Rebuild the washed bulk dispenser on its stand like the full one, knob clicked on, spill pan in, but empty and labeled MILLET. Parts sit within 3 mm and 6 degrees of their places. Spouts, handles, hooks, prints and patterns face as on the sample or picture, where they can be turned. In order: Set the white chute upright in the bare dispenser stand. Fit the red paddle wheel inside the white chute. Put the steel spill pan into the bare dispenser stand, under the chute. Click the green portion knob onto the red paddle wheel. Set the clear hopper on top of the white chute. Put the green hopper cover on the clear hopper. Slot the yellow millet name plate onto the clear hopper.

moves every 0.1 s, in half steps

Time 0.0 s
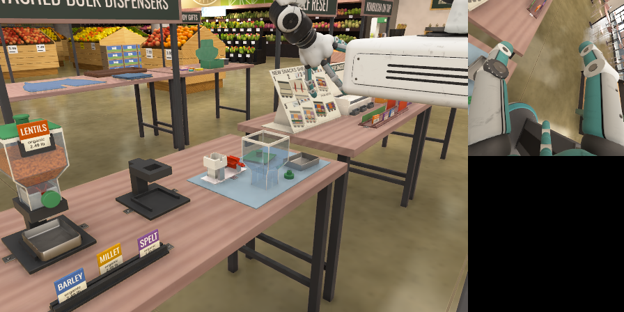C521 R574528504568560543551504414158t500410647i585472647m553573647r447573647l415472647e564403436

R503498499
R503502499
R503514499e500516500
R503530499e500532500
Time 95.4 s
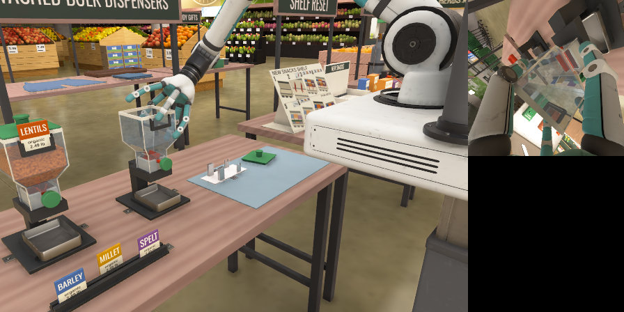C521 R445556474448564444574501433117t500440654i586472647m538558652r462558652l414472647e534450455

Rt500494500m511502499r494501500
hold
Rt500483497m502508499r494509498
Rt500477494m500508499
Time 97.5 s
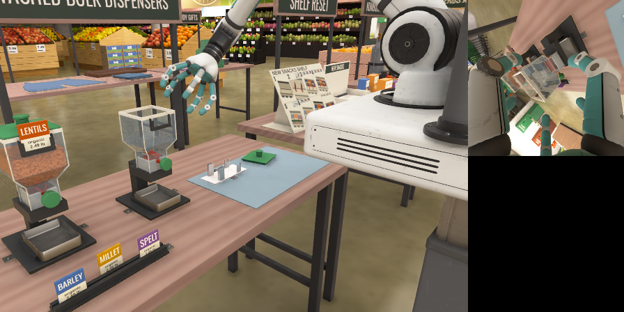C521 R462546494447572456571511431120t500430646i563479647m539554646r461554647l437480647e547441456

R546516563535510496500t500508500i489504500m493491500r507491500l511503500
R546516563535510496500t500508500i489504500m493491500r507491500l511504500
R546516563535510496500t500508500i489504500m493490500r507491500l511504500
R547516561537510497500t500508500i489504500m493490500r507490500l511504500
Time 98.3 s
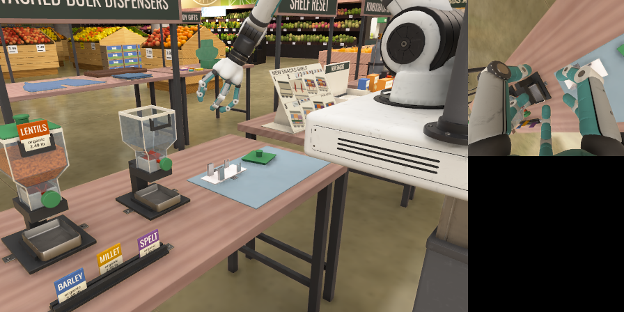C521 R482555524449586506563542435069t500450647i537488647m523532646r477532647l463488647e556435454

R546530563533512491500t500511500i489504500m493490500r507491500l511504500
R551540561524510485500t500511500i495502500m497496500r503495500l506502500
R557550559514508478500t500511500i495502500m497496500r503496500l505502500
R562558552502506472500t500511500
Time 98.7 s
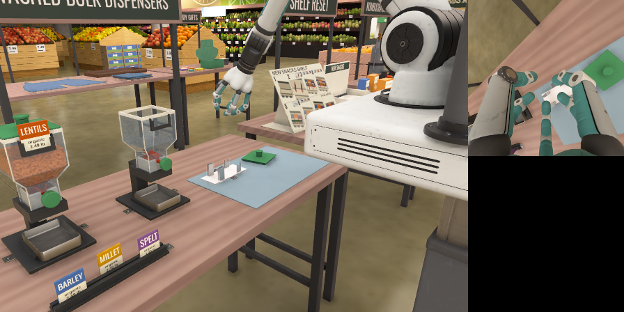C521 R493564537459588525564547438047t500465647i528491647m517524647r483524647l472491647e556438458

R565562545492502470500t500501499i495502498m497496498r503495498l505501498
R570564540485500469500t500504498i490503496m494491496r506491496l510503496
R569564538483498470500t500503500i500499500m500500501r499500500l500499500
R569562536480498471500t500503501i503499501r498503501l497499501
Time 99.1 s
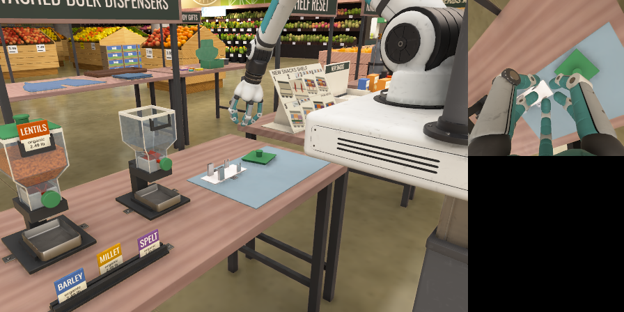C521 R508578547480597516572526435033t500471645i521493645m513518645r487518645l479493645e554449469

R567562532480498471500t500502501m503504502
R559562529483498475500t500502499i496502499m498496498r503497499l504502499
R545560523487498481500t500501500i501500501m501501500r500501501l499500501
R529556513492500488500
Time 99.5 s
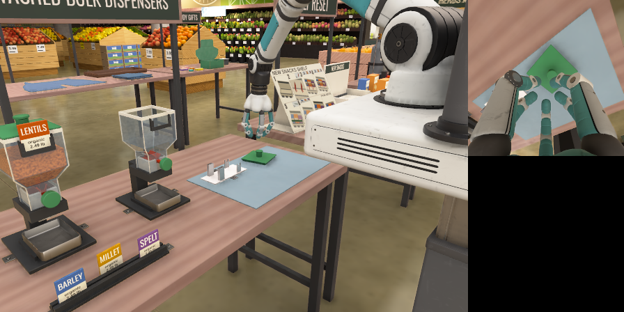C521 R520592553497600502575503434034t500473646i523493646m514519646r486520646l477493646e554464479

R515550505496500494500i503499501r498502501l497499501
R506540501
R501528498
R501514498
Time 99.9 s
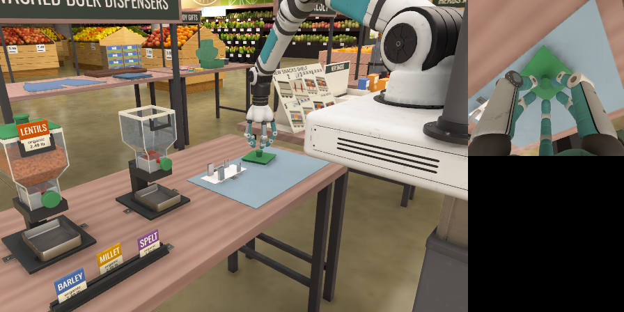C521 R523601554500600500575500434038t500473646i526492647m516522647r484522647l474492647e553472483

R501502498500500500500
hold
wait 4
R499498497
hold
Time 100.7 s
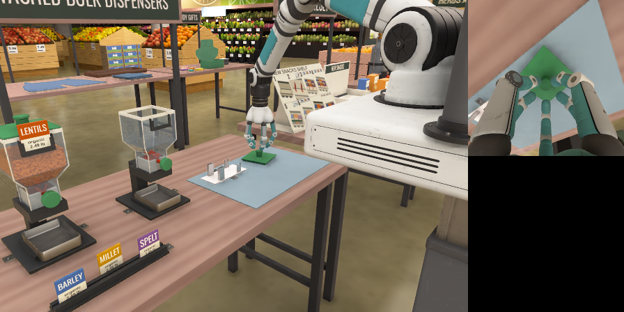C521 R522602553500600500575500434038t500473646i526492647m516522647r484522647l474492647e553472483

R499498497
hold
hold
R500516500
R502534501
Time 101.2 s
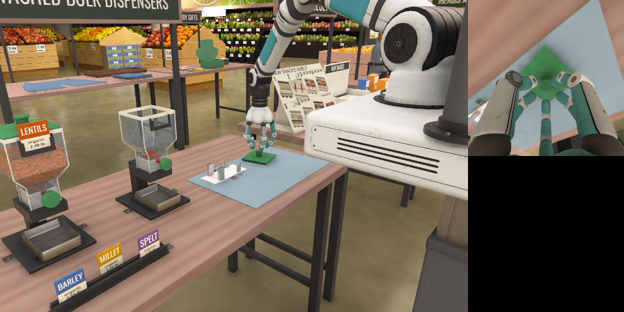C521 R522603554500600500575500434038t500473646i526492647m516522647r484522647l474492647e552473483

R503538499
R500526500
R501512498
hold
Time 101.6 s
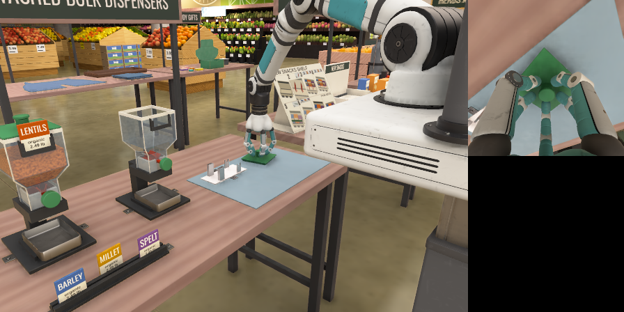C521 R522609554500600500575500434038t500473646i526492647m516522647r484522647l474492647e552478485

hold
hold
Rt500501500i498500500m499499500r501498500l502501500
Rt500505500i495501500m497496500r503496500l505502500
Rr503496500l505502500
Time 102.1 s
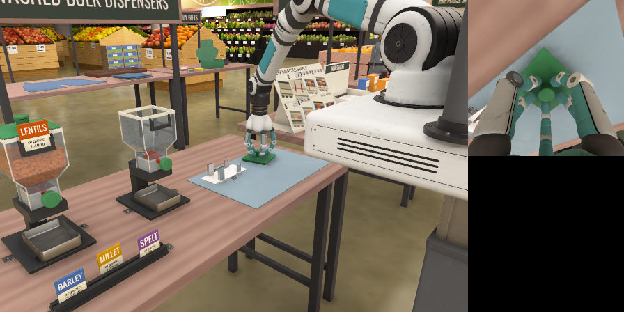C521 R522609554500600500575500434035t500474646i524492647m515521647r485520647l476492647e552478485

Rt500505500i495502500m497496500r504495500l506502500
Rt500505500i495502500m497496500r504495500l506501500
Rt500505500i495502500m497496500r504495500l506501500
Rt500505500i494502500m497495500r504495500l506502500
